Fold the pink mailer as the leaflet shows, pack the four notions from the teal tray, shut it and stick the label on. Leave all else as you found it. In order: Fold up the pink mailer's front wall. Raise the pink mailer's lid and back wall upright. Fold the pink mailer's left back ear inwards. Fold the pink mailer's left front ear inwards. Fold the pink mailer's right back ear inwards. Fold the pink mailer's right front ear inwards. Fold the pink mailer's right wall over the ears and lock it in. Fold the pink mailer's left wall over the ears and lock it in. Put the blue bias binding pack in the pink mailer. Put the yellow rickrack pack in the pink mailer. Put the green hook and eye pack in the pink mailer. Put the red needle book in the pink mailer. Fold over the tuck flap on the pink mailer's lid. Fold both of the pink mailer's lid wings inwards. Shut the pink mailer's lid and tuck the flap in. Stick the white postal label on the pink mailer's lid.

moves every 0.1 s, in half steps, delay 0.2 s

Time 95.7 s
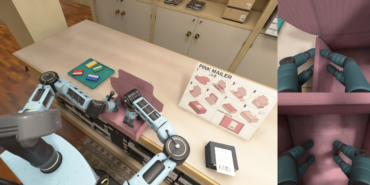C548 R501696369500600500443500418040t519472631i519528631m481530631r481472631e542642305 L473686394531568567582517445005t519500626i519479630m481483628r481514626e391647398

Rm500500501 L494512502502500506500
L494512502502500506500
hold
Rm500500501
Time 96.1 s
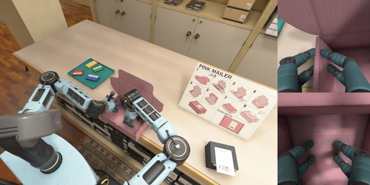C548 R501696369500600501443501418040t518472631i519529631m481529631r481472632e542642305 L473686394530568567581519445005t519500626i519479630m481484628r481515627e392647398

Ri500502501
Rm500499501
Rt500500499m500499500r500500499
Ri500501500
hold
Rm500499500r500501500
Ri500500501m500498500
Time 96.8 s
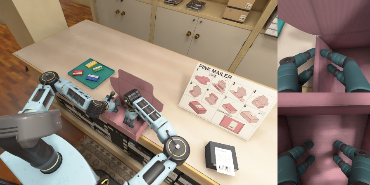C548 R501696369499600500443500418041t518471631i519529631m481529631r481471631e542642305 L473686394530568567581519445005t519500626i519479630m481484628r481515627e392646398

Rt500504500i500493499m500492499r500508499
Rt500509499i500486497m500486497r500514497
Rt500511498i500482496m500482496r500518496 Li500542472r500480492
Rt500509498i500487497m500487497r500510497
Rt500505500i500498500m500498500r500501500
Rt500495502i500513503m500513503r500486503
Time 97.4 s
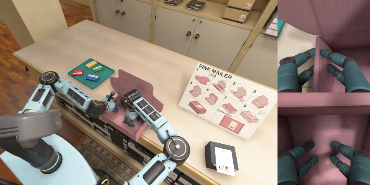C548 R501696369501600501443501418025t518475630i519516628m481516628r481485628e542642305 L473686394530568567581519445005t519500626i519479630m481484628r481515627e392646398

Rm500514503
Rt501494503i500512503m500514503
Rt501494502i500511502m500513502r500493501
Ri500511502m500512502r500495501
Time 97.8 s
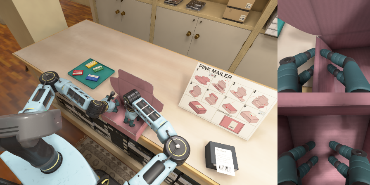C548 R501696369501600501444502417030t518475630i519521629m481520629r481476630e542642305 L473686394530568567581519445005t519500626i519479630m481484628r481515627e391646398

Rt500494502i500511502m500511502r500498501
Rt500493501i500510502m500510502 Lt499481487i500543471
Ri500510502
Rt500493501m500509502 Lm501528483r501481493
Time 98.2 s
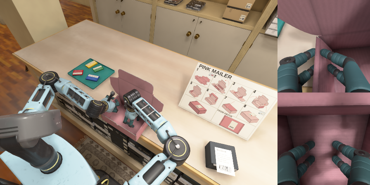C548 R501696369501600501443501418036t519474631i519526630m481527630r481472631e542642305 L473686394530568567581519445005t519500626i519479630m481484628r481515627e392646398

Rt500494501 L494512504498500498500
L492510506490500488500
L490508506483500477500
Rm500507501 L488506508477500473500t499481488r501481493
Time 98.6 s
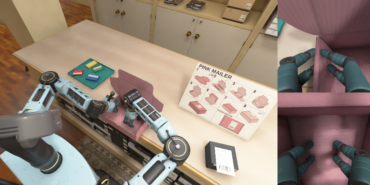C548 R501696369500600501443501418041t519471631i519528631m481529631r481472631e542642305 L473686394531568566581517444005t519501626i519479630m481484628r481515627e389647398

Rt500497501 L488506508475500471500i501539472
Rm500506501 L488506510475498469500t500478486i501537474r501481492
L488506508477498473500t500476485i501535476m501527484r501481492
Rt501497500i500506501m500505501
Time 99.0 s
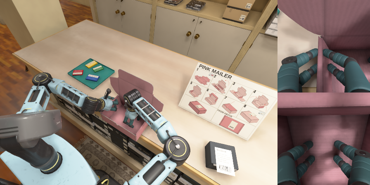C548 R501696369500600501443501418042t518470631i519529631m481530631r481472631e542642305 L472686395544569557582496443004t518505628i519485628m481484628r481514628e378649396

Rt501498500 L492506506490496492500t500473483i501531478r501483492
R500518498
Ri500505501m500504501r500500499 Li500530479
Rt500499500
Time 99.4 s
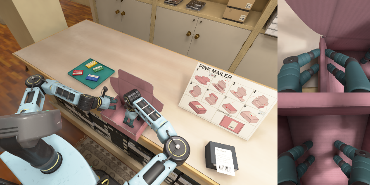C548 R501696369500600501443500418043t519470631i519529631m481530631r481472631e542642305 L472685395551569552580484442004t518508629i519487628m481484628r481514629e373650395

Rm500503501
Rt500500501i500504501
Rm500502501
Rt500501501 Lt501472481i500529480
Ri500503501 L496506504t501483491i500518491m500516493r500491496
Rm500501501r500500501 L498504502t500498499i500502499m500502499r500499499
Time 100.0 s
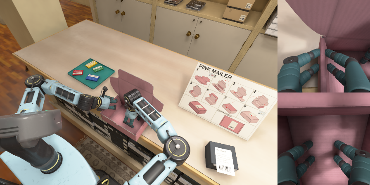C548 R501696369500600501443500418043t519470631i519530631m481530631r481472630e542642305 L471685395551569552580484442004t518508629i519487628m481484628r481514629e373650395

Rt499501500 L500504500498496500500t500502500i500498500m500498500r500502500
Ri500502501m500500501 L504504498500496502500t500503500i500496500m500496500r500504500
Rt499502499 L508504496506498508500t500512500i500491501m500492501r500508501
Ri500501501m500499500 L510506494509498514500t501515501i500488502m500489502r500510501
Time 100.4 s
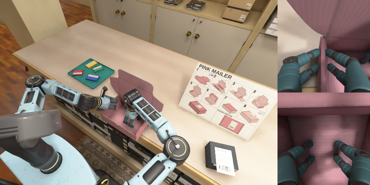C548 R501696369500600500443500418043t519470632i519530631m481530631r481472631e542642305 L471685395550569552581484443009t518510630i519485628m481482628r481516629e374650395

L510508492515498521500t501512501i500489502m500490502r500510501
Rt500501500 L510512492521500525500t501505501i500497502m500497502r500509502
Ri500501501m500499500r500501500 L510516492523500529500m500503501
Rt501500500m500498500 L510518492523500531500e572482505
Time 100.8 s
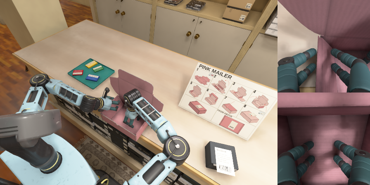C548 R501696369500600500443500418041t518472631i519529631m481530631r481471631e542642305 L473686394543570558583496444034t518524631i519474630m481472630r481527630e383649397

L508518494521500531500
Ri500500501 L506518496519500529500i500503500
L504516496515500523500t500495500i500501500m500504501
Rm500497500 L502512498
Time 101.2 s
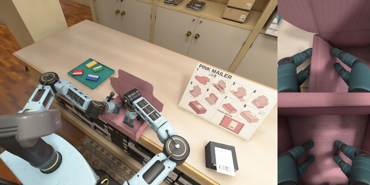C548 R501696369500600500443500418040t519472631i519529631m481529631r481471631e542642305 L474688393530568567581519445036t519524631i519472632m481476631r481532632e395647398

Rr500502500 L500506500t500495500i500502499m500501500
L498504504498500500500t500495500i500502499m500499500
Ri500500501m500497500 L496502504496500496500t500495500
L494500506494500494500t500495500
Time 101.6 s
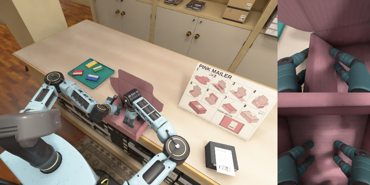C548 R501696369500600500443500418040t519472631i519529631m481529631r481471631e542642305 L474689393525566571579528446033t519519631i519470632m481477631r481532632e397647397

Rm500496500r500503500 L492498506494500490500t500495500i500501500
Ri500499500 L492496506492500488500t500495500
L492498506492500488500t500495500r500499499
L494498506492500490500t500495500
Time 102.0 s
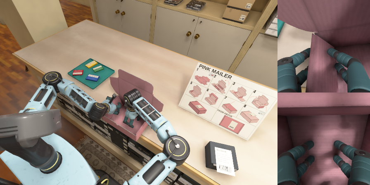C548 R501696369500600500443500418040t519472631i519529631m481529631r481471631e542642305 L473689394528567568580522445026t519513631i519471631m481476631r481533632e393647398

L494500504492500490500t500490495i500516496m500517495r500483496
Rm500495500r500504500 L496500504492500490500t500479488i500534486m500534484r500465488
Rt499500501 Lt500470479i500545473m500544471r500453476
Ri500498501 Lt500474482i500536478m500536475r500464480
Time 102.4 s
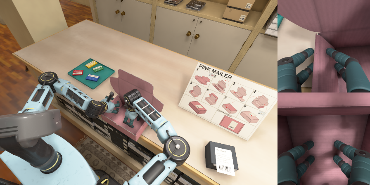C548 R501696369500600500443500418040t519472631i519529631m481529631r481471631e542642304 L472688395533569565582514444015t519509631i519478630m481483630r481526630e388648398

Lr500468482
L500500498500500498500t499478485i500531481m500531478r500485492
Rt500499500m500494499
Rt500499500i500498500
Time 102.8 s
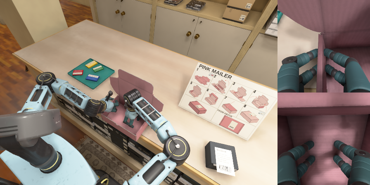C548 R501696369500600500443500418040t518472631i519529631m481529631r481473631e542642304 L472688395534569564582512444003t519505627i519486627m481490627r481509625e386648398

hold
Rm500499500
Rm500503500
Ri500497500r500500499
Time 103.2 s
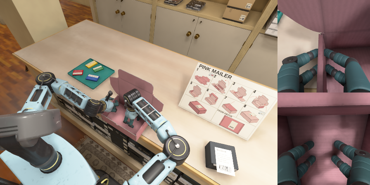C548 R501696369500600500443500418040t518473631i519529631m481524631r481474631e542642305 L471688395535569564582511443002t519505628i519486628m481490627r481509625e386648398

Rm500504500r500500499
Rt500498500m500504501r500499500
hold
Ri500496501m500504501r500498501
Rm500505501 L500504498496498494500t500482490i500525486m500526484r500492497
Rt500498501r500498501 L498512498493498484500t500486493i500519491m500520489r500499501
Rm500505501r500498501 L496520498493500480500t500489495i500514494m500516492r500504503
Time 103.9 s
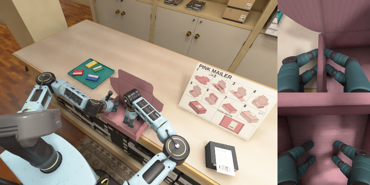C548 R501696369500600500443500418040t518472631i519529631m481526631r481473631e542642305 L471688395535569564582510444003t519505628i519486627m481490627r481509626e386648398

Rr500498501 L496528498495500484500t500490495i500510496m500513493r500507503
Rr500498501 L498532498498500490500t500490496i500506498m500511495r500508503
L500534498500498494500t499491496m500509496r500498498
L500530500502498496500i500505498m500508497r500497498
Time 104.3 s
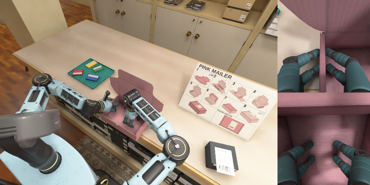C548 R501696368500600500443500418040t518471631i519528631m481528631r481473631e542642305 L471690395542566562582501443004t520508629i519487627m481489628r481515629e381650397

Rm500503501r500498500 L500530500504498496500t499492496i500504498m500508497r500497498
R502512502 L500528500506498494500t499492497i500504499m500507498r500501500
R502500502t500500501 Lt499493497i500503499
R502486502t500501500 Lr500502501
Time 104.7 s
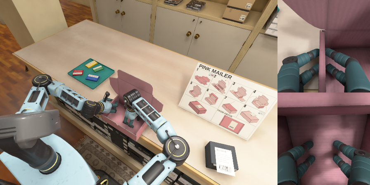C548 R501696368500600500443500418040t518471631i519528631m481529631r481472631e542642305 L471690395543566562582501443005t519507629i519486628m481488628r481513627e381651397

R502466500i500498500m500501500
R500444500i500501499m500498499r500501500 L500520502m500507497
R500430500i500502499r500501500 L500512502506498496500i500503499r500501500
R500418500i500503500 L500504504504498498500
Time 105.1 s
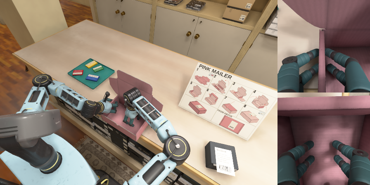C548 R501690369500600500443500418037t518472631i519525632m481530632r481471631e542640304 L471691395543566561582500443005t519507629i519486628m481487628r481514628e381651397

R500406500i500502500m500499500 L500494504502498498500
R498414498 L500488502502498498500
R498446496 Lt500491497i500507498m500510497r500497499
R498478496
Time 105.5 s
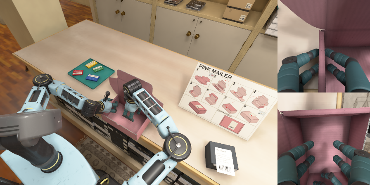C548 R501675369500600500443500418039t518472631i519528631m481529631r481472631e541633304 L471690395542567561582500443005t519507629i519485628m481487628r481515628e381650397

hold
Lt500492497i500506499m500504499r500501501
L500502498t500490496i500507498m500505498r500499500
Li500508498m500506498
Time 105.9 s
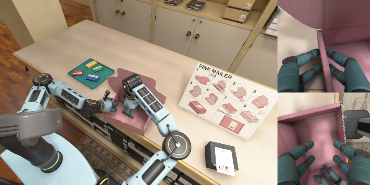C548 R501672369500600500443500418039t518472631i519528631m481528631r481472631e540632304 L471689395542567562583500444005t519507630i519485628m481490628r481514627e381650397

Li500508497r500498499
R498504498 L498502498
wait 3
R529498461508500494500t500505500i500495500m500495500r500505500 L491500518t499487494i500512495m500511496r500496499
R561494426516500489500 L481500541500502500500t499480488i500524488m500522488r500484493
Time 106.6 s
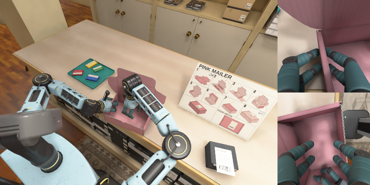C548 R501672369500600500443500418039t518472631i519528631m481528631r481472631e540632305 L471689395542567562583500444005t519506630i519485628m481490628r481513627e381650397

R584490399521500485500t500503499i500496499m500496499r500504499 L469500571t499477485i500529484m500527484r500478489
R590488391523500485500t500511496i500484495m500484495r500516495 L463500589500502500500t500477485i500529483m500526483
R590488393523500485500t500501500i500499500m500499500r500501500 L456502605500502500500r500480489
R588490395523500485500 L452504610500504498500
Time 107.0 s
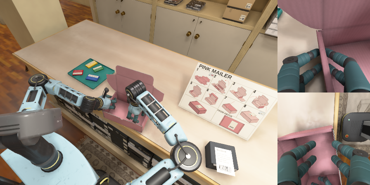C548 R511671357507599510444512418030t518477631i519523631m481524631r481476631e551632286 L468689404542567561582501443003t519506630i519486628m481491628r481511627e370650394

R588490395521500483500t500495502 L454506604
R588490393521502483500 L459506591
R590490393521502483500 L470508569502502500500
R586490399519502485500 L478512549t499482489i500522488m500520488r500485492
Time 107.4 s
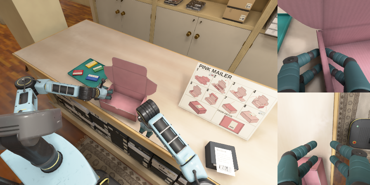C548 R527668339516596525446529421028t518478631i519522631m481522631r481478631e556637258 L460689423544567560581500441003t519506630i519486628m481491628r481511627e358650389

R559494428512500488500 L487510528t500494497i500508497m500507497r500495498
Lt500501500i500499500m500499500r500501500
R508502490 L496506504t500503500i500497500m500497500r500503500
Lt500505500i500495500m500495500r500504500
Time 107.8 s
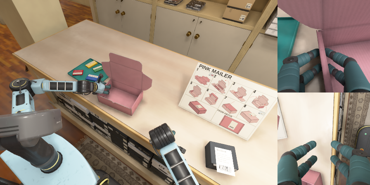C548 R541666324523591535448542425029t518477631i519523631m481523631r481477631e552642237 L456690431544566560580501440004t519507630i519486628m481491628r481512627e356650388

Lt500521500i500482501m500482501r500518502
Lt499523500i500484502m500484502r500521503
Lt499515500i500490502m500488502r500516503
Lt500504500i500500501r500504501
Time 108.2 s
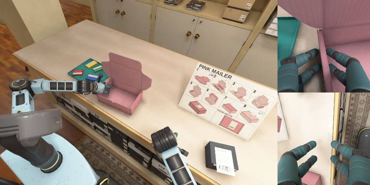C548 R541666324524591535449542425029t518477631i519523631m481523631r481477631e552642237 L456691432544567560580501441027t519520631i519476629m481481629r481522629e356650388

Li500502501r500497501
hold
hold
hold
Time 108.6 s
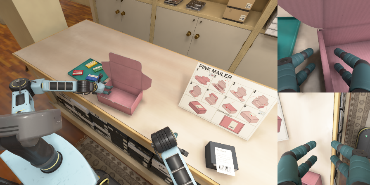C548 R541666324524591535449542425029t518477631i519523631m481523631r481477631e552642237 L456691432544567560581501441041t519528631i519472631m481473631r481530631e356650388

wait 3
R498500498
Lm500499500
hold
hold
R500500500
R500492500e500486502 L500492500e502484502
R500476498e500472502 L500476500e502468502
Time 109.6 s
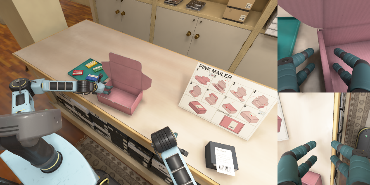C548 R541666324524591535449542425029t518477631i519523631m481523631r481477631e552642237 L456691432544567560580501441040t519528631i519472631m481472631r481528631e356650388

R498458498e500456502 L498458498e500454500
R498444498e502450506 L498444498e500450500
R498448498e502452506 L498448498e500454500
R498456498e502456504 L500456498e502458500
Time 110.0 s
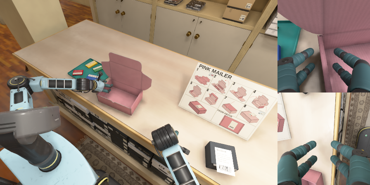C548 R541659324524591535449542425029t518477631i519523631m481523631r481477631e552636237 L456684432544566560580501441040t519528631i519472631m481472631r481528631e356644388

R500460498e502456502 L500460498e502456500
R500458498e500452502 L498456498e500450500
R498460498e502452502 L498460498e500452502
R498474498e500460498 L498472498e502460500
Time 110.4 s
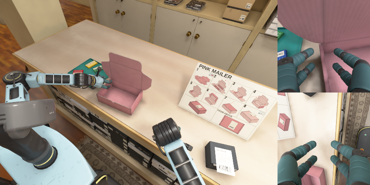C548 R541651324524591535449542425029t518477631i519523631m481523631r481477631e552628237 L456676432544567560581501441040t519528631i519472631m481472631r481528631e356636388

hold
hold
hold
R498500498
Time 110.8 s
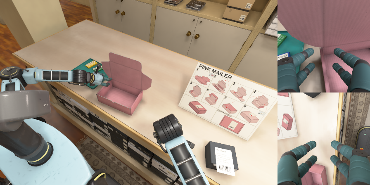C548 R541648324524591535449542425029t518477631i519523631m481523631r481477631e552623237 L456672432544566560580501441040t519528631i519472631m481472631r481528631e356631388

hold
hold
L484498489490486504500
L463492477476464509500
L445488466465444515500
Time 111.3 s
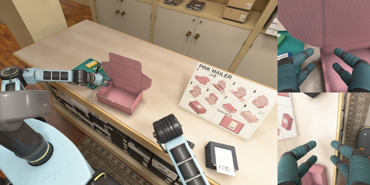C548 R541648324524591535449542425029t518477631i519523631m481523631r481477631e552623237 L455672432542568560582500442040t519528631i519472631m481472631r481528631e356631388

L437486460459436519500
L433486460457432516500
L433486460456432510500
L431486462454432506500
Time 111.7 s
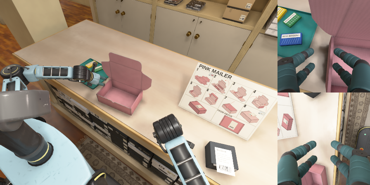C548 R541648324524591535449542425029t518477631i519523631m481523631r481477631e552623237 L445670425515583553597498475040t519528631i519472631m481472631r481528631e360628390

L431486462452432502500
L431486462452432498500
L431488462454432492500
L429488463456432486500
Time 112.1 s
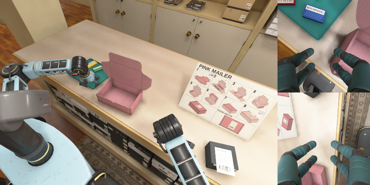C548 R541648324524591535449542425029t518477631i519523631m481523631r481477631e552623237 L432668418497595530599498516040t519528631i519472631m481472631r481528631e359627390

L427488463457432484500
L443490470466446487500
L467496481478468493500
hold
